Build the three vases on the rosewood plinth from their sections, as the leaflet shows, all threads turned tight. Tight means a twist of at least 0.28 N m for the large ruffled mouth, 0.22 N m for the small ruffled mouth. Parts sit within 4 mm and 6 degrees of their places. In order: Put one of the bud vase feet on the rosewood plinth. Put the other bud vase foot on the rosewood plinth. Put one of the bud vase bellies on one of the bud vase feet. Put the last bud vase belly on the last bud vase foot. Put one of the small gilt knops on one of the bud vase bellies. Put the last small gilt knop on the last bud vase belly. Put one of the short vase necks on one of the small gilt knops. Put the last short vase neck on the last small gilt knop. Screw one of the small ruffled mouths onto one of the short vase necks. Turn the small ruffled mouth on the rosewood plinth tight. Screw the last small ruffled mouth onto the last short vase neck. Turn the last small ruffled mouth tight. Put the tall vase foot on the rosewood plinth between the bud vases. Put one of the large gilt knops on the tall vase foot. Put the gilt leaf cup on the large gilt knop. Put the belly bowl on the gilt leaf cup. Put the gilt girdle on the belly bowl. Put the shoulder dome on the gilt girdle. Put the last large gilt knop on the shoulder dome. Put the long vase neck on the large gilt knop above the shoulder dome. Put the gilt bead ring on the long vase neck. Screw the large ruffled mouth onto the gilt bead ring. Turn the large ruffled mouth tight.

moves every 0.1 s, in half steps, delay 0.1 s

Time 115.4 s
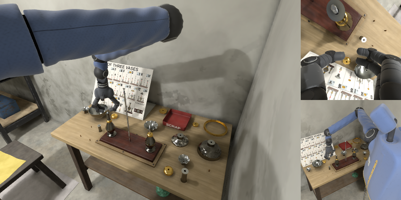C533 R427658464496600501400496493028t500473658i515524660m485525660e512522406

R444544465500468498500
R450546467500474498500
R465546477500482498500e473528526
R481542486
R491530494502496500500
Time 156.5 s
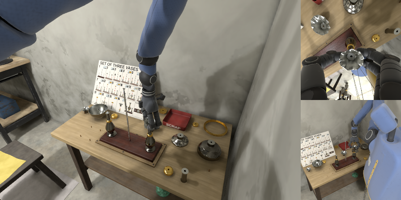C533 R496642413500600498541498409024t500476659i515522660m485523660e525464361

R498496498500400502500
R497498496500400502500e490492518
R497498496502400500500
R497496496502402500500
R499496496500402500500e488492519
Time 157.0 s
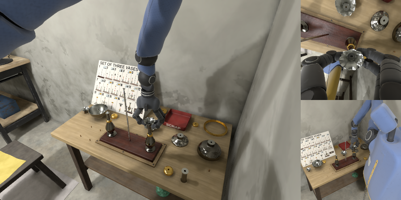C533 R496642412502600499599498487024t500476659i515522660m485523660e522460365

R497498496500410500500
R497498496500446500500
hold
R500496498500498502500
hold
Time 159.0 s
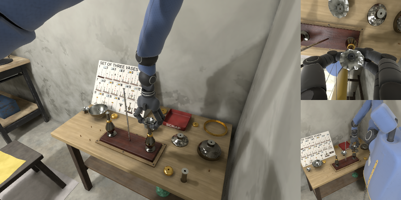C533 R496642413500600499588499452016t500478659i515516660m485518660e522461364

R500496502500598498500t500507497m500493497
R500496502500600500500e514522487
R500496502500598500500
R502496502500598500500
R502496500500600500500e515522485
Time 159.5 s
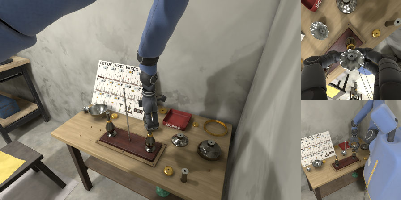C533 R496642413499600498516498401016t500479658i515516660m485519660e526465359

R502496500500600498500
R502496500500600498500
R502496500500600500500e513522483
R502496500500598500500
R502496500500600500500
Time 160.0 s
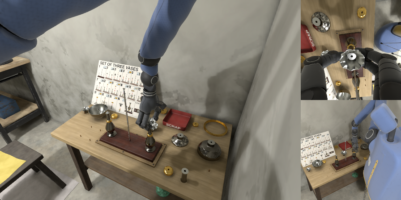C533 R497642412498600499431498428016t500479658i515517660m485519660e529469354

R502496498500598500500e513522483
R502496498500598500500
R502496498500600498500
R500496498500600498500e511522485
R500496498500600500500
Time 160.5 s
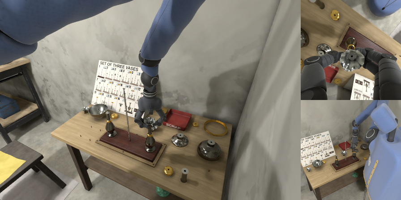C533 R497642412499600500401499510016t500479658i515517660m485519660e532473349

R500496498500598500500
R500496498500600500500e510524490
R500496498500598500500
R500496498500600500500e509526492
R500496498500600498500
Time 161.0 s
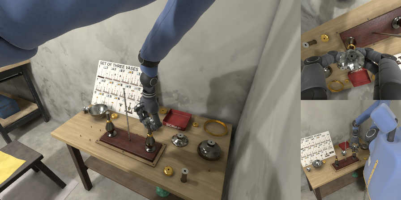C533 R497642412499600502440498580016t500479658i515517660m485519660e535477344

R498496500500600500500e507524494
R498496500500600500500
R498496500500600500500e509526492
R498496498498598500500
R498496498498586500500
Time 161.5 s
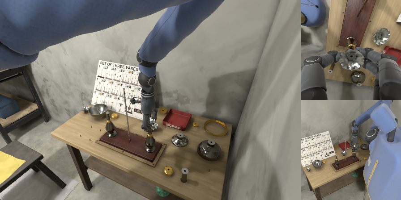C533 R496642412501600501535498594015t500479658i515516660m485518660e537483341

R500496498500552500500
R500496498
Rt500506497i500495498
Ri500494498m500493497
Rt500504498i500496499m500495498
R500496498500496500500t500501500i500499500m500499500
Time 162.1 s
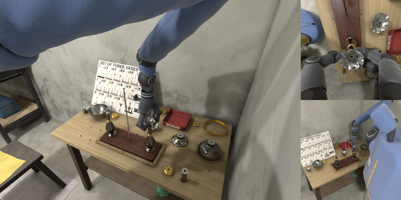C533 R496642412501600501563499578016t500479659i515516660m485518660e538484340

R500496498500490500500t500499500i500501500m500501500e501508504
R500496498500484500500t500498500i500503500m500503500e501506504
R500496498500472500500t500497499i500504499m500503499
R500498498500442500500
R500498498500416500500m500502500e494490511
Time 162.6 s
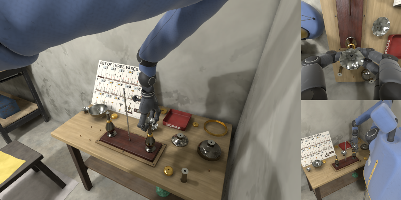C533 R496642412501600501548499588022t500476659i515520660m485521660e538484340

R500496498500408500500t500501500
R500496498500406500500t500501500
R500496498500404500500e495488513
R500498500500404500500
R500498500500404500500i500499500
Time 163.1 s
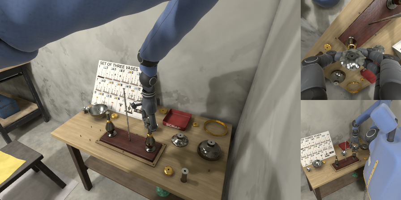C533 R497642411500600501465499594023t500476658i515521660m485522660e536479342

R500498500500404500500i500500501e492490520
R500496500500402500500i500501500
R500496500500400500500
R500498500500400500500e492488520
R500498502502402502500
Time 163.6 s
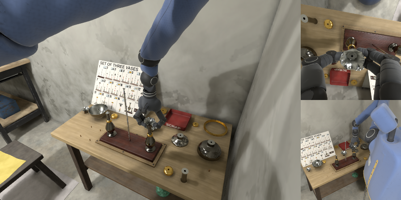C533 R497642412499600500404499529024t500476658i515522660m485522660e533474347

R500498500500402502500
R500496500500400500500e491490524
R498498500500400500500
R498496500502400500500
R496496501502400500500e488488523
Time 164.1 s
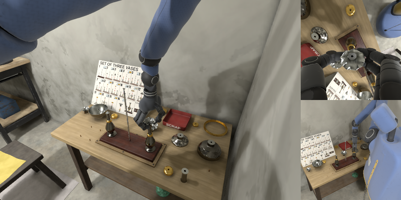C533 R497642412498600499419498442024t500476658i515522660m485523660e531470351

R496496501500402500500
R498498498500402500500e489494525
R498498500500402500500
R496498499500400500500e489494525
R496498499500400500500
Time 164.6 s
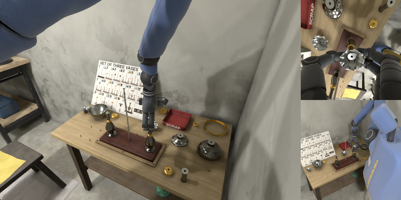C533 R497642413499600498496498400024t500476658i515522660m485523660e527466357

R496498499500400500500
R498498498500402500500e490494522
R496496499500400502500
R498496498500400502500
R497498496502402500500e490494518
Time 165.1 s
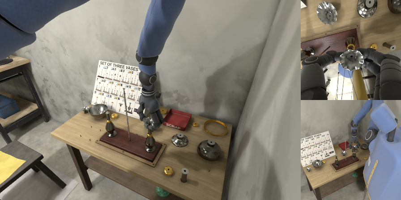C533 R496642413501600498577498437024t500476658i515522660m485523660e524463362

R497498496502400500500
R497496496500400500500
R497496496500400500500e488494519
R497498496500410500500
R499498496500446500500
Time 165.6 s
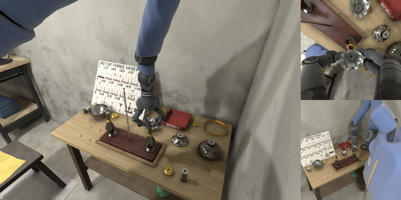C533 R496642413502600500597498523024t500476658i515522660m485523660e520459367

R500496498500480500500
hold
hold
Ri500495500m500495499
R500498498500502500500m500495499
Rm500495500
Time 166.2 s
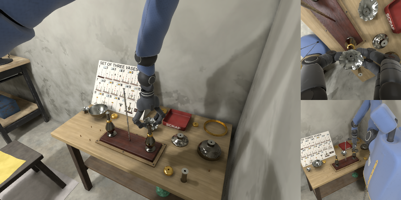C533 R496642413502600500592498538023t500476658i515522660m485522660e519458368

R498498498500504500500i500495500m500501500
R498496498500506500500i500495500
R498496498500510500500
R498498498500516500500t500502499i500500499m500497499
R498498498500526500500t500505498i500499498m500494498
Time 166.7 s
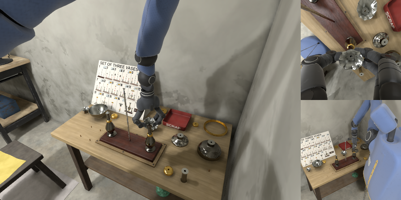C533 R496642413502600500594498533020t500475658i515515660m485521660e519458368

R500498498500554500500
R500496498500582500500t500505498i500497498e518522486
R500496498500596500500i500497499
R500496500502598500500t500505498m500495498
R500496500502600498500i500496498m500494497
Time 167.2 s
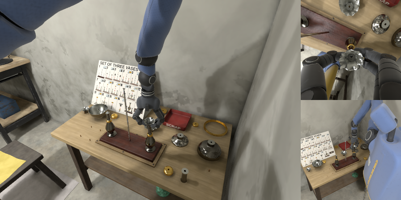C533 R496642413501600498598499478016t500478658i515515659m485519660e522461365

R500496500500600498500t500505498e516522487
R500496500500600500500t500506498i500494498m500492497
R500496500500598500500
R500496498500598500500
R498496498500598500500e515522485
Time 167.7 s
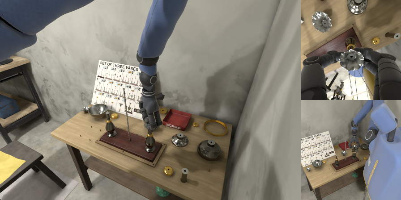C533 R497642413500600498550499413015t500479658i515515659m485519660e525464360

R498496500500598500500t500506497
R498496500500600500500
R498496500500600498500e514522487
R498496500500600498500
R498496500500598500500
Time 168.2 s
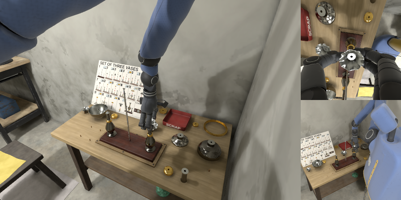C533 R497642412499600499453498412015t500479658i515515660m485519660e529468355

R498496500500600500500e513522485
R498496500500600500500
R498496502500598500500
R498496502500598498500e512524487
R498496500500598498500
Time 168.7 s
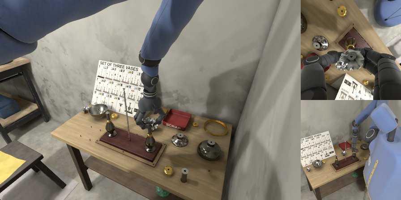C533 R497642412498600500402498483015t500479658i515515660m485518660e532472349

R498496500500600500500
R498496500500600500500e510522490
R498496502500600500500
R500496502500600500500e509526492
R500496500500600498500
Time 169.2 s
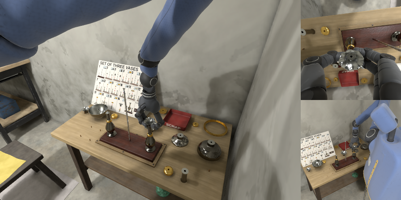C533 R496642412499600501426498567015t500478658i515514660m485518660e535477345

R500496500500600498500e507524496
R500496500500600500500
R500496502500600500500e509524492
R500496500500598500500
R500496500500600500500
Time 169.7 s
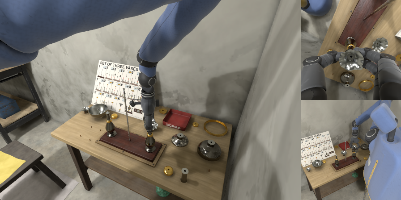C533 R496642412501600501508499600015t500478658i515514660m485518660e537482342

R500496500500588500500e506520499
R500496500498550500500
R500496498500516500500
R500496498500502500500
hold
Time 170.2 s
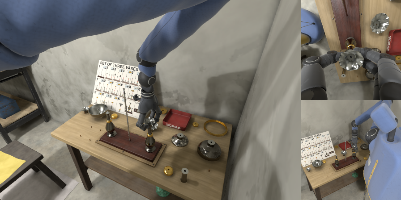C533 R496642412501600500562499578015t500478658i515514660m485518660e538485341

hold
Rt500506499i500497499m500495499
Rt500497508i500508509m500506509
Rt500471520i500535521m500532520
Rt500446520i500556521m500554520
Rt500439510i500564509m500563508
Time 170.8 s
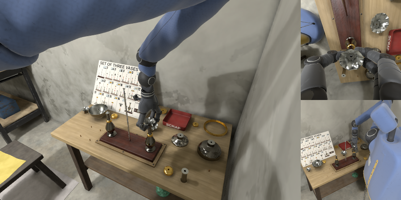C533 R496642412501600501562499578031t500472668i515524670m485526670e538485340

Ri500545498
Rt500480496
Rt500492497i500509497m500508497
Rt500495498m500503499
R498496498500488500500t500504499i500495499m500495499
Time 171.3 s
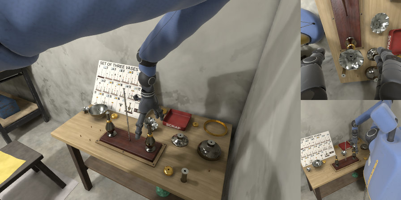C533 R496642412501600501562499578152t500410677i515589679m485589679e538485340

R500494498500454500500t500512500i500488500m500488500
R500492498500420500500t500512500i500488500m500488500e495488507
R498492498500406500500t500510500i500489500m500489500e495488507
R500492498500404500500t500507500i500489500m500489500e494486509
R500492498500404500500t500506500i500489500m500489500e494484509
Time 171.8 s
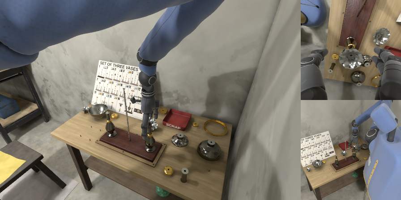C533 R496641412500600501518499598132t500421677i515576678m485576678e537482341

R500492500500404500500t500506500i500489500m500489500
R500492500500404500500t500507500i500489500m500489500
R500492498500404500500t500507500i500489500m500489500e493484514
R498492500502404500500t500508500i500489500m500488500e494488511
R500492500500404500500t500509500i500488500m500488500e493486514
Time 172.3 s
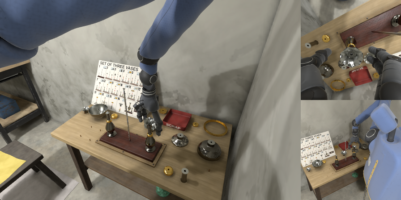C533 R497640412500600501442499582108t500431677i515561678m485561678e535476343

R500492500500404500500t500509500i500488500m500488500e491484516
R500492500500402500500t500509500i500488500m500488500e491484516
R500492500500402500500t500509500i500495500m500495500e490484520
R500492500500400500500t500509500i500495500m500495500e490484520
R498492500500400500500t500510500e490486520
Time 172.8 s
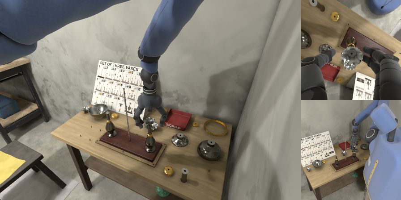C533 R497638412499600500400499496076t500445677i515543678m485543678e532471346

R498492500500400500500t500506500i500499500m500499500e488486523
R498492500500400500500t500505499i500494499m500494499e488486523
R498492500500400502500t500504500i500499500m500499500e488484521
R498492500500400500500t500508499i500494499m500494499e488486523
R498492500500398500500t500502500i500501500m500501500e487488525
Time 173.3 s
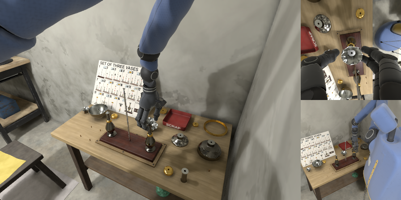C533 R497637413498600499443498418061t500455677i515539678m485539678e529466351

R496492501500400500500t500501500e487488525
R496492499500398500500e486486523
R496490501500400500500e488486519
R498492498500400500500e488486519
R498492498500400502500e488486519
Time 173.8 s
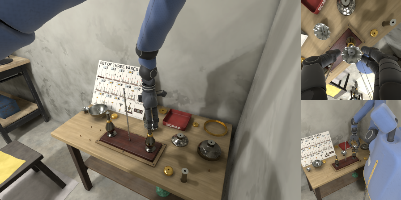C533 R497635413500600498532498405058t500458677i515539678m485539678e525461356

R496492499500400502500m500501500e488486519
R495492497500400500500e489488517
R497492496500400500500
R498490498500400500500
R497490496500400500500
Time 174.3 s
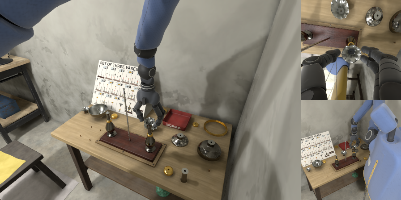C533 R496634413501600498595498469059t500458677i515539678m485540678e521456360

R497492496500404502500e488488513
R499494496500438502500
R500496498502474500500
hold
R498498498
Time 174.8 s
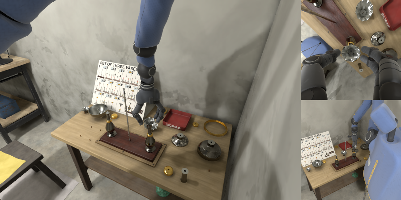C533 R496633413502600500594498534059t500458677i515539678m485540678e518451362

Rt500503500i500497500m500497500
Rt500505500i500495500m500496500
Rt500505500m500496500
Rt500505500i500495500m500496500
Rt500504499i500498500m500498500
Rt500515496i500490498m500489498
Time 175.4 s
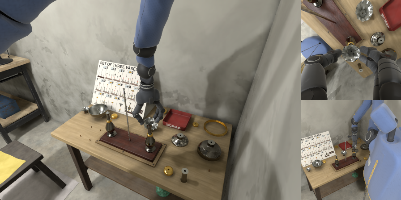C533 R496633413502600500594498534049t500463676i515534678m485537678e518452362

Rt500525492i500482495m500481495
Rt500529490i500479494m500477494
R500498498500506500500t500530490i500478494m500476494
R500498498500538500500t500529490i500479494
R500498500500574500500t500528491i500480494m500477494
R502498500500594500500t500527491e518524488
R502498500500600500500
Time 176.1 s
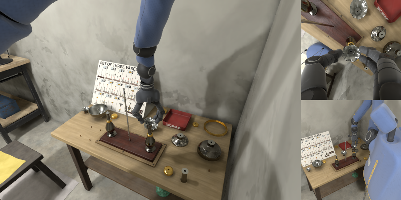C533 R496633413502600499600498507046t500465676i515532677m485536678e519453361

R502498500500600500500
R502498500500600500500t500526492i500481495m500478495e516522489
R502498500500600500500m500478494
R502498500500600500500
R502498500500600498500e518524486
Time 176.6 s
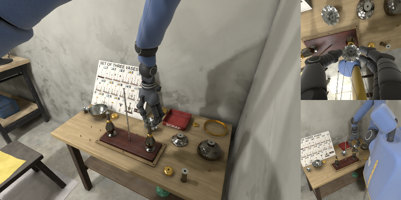C533 R497633413500600498566499425046t500465676i515532677m485536678e523457356

R502498500500600498500t500525492i500482495m500478494
R502498498502600500500
R502498498502600500500e515520483
R502498498500600498500
R500498498500598498500e516524487
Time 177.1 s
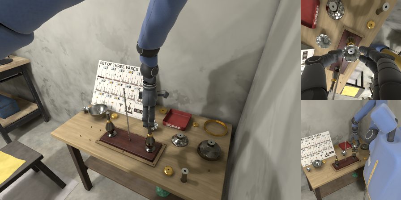C533 R497633412499600499480499402046t500465676i515532678m485536678e527461350

R500498498500598500500
R500498498500600500500
R500498498500600500500e513524485
R500498498500600498500
R500498498500602498500
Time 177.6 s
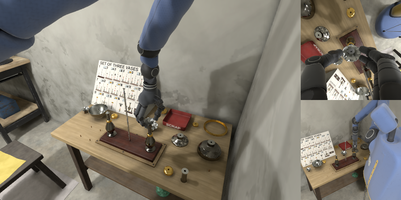C533 R497633412498600499410498456046t500465676i515533678m485536678e530465345

R500498498500600498500e514524487
R500498498500600500500
R500498498500600500500
R498498498500598498500e511524492
R498498500500598498500
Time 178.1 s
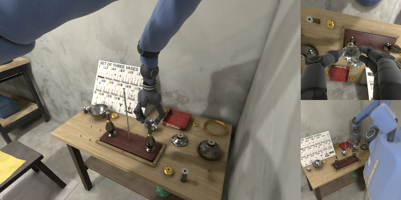C533 R497633411498600501410498544046t500465676i515533678m485536678e533470341

R498498500500598498500
R498498500500598498500e509524496
R498500500500584500500
R500502500500546500500t500523493m500481495
Rt500519495i500487497m500486497
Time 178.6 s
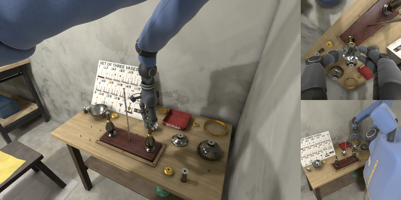C533 R496632412500600501467499595043t500466676i515531677m485533677e535475337

Rt500508498i500493499m500492499
Rt500503500i500497500m500496500
R502510498500502498500t500500501i500499501m500499501
Rt500486507i500508503m500507503
Rt500461510i500531508m500527507
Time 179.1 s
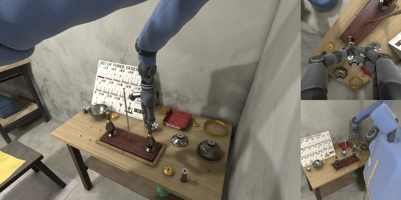C533 R496631412500600502479498598026t500477673i515525676m485527676e535475337

R500512498498502500500t500440506i500552506m500545507
Rt500437504i500556500m500556500
R502522489t500446502i500537495m500540495
Rt500453493i500519495
Rt500485494m500508497
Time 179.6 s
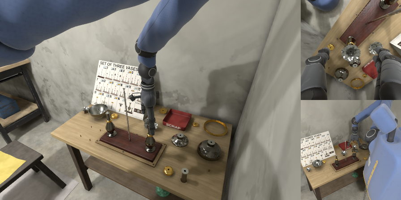C533 R496634412500600500481500598143t500420682i515585680m485586680e535476339

Rt500491496
R493484497t500503498i500495499m500494499
R494470501t500511500i500489500m500489500
R490456512500498500500t500513500i500489500m500489500
R474450534500492500500t500510500i500489500m500489500
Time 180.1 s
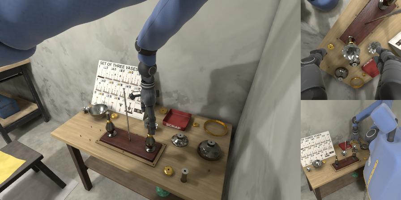C533 R496631411500600501480499598146t500415677i515583679m485583678e535474336

R456456556500484500500t500507499i500490499m500489499e496510542
R442470573500476500500t500505499i500490499m500489499e496526568
R437482582500470500500t500505500i500489500m500489500e493532583
R438492578500466500500t500506500i500488500m500487500e489534586
R443496573500462500500t500508500i500488500m500487500e488538582
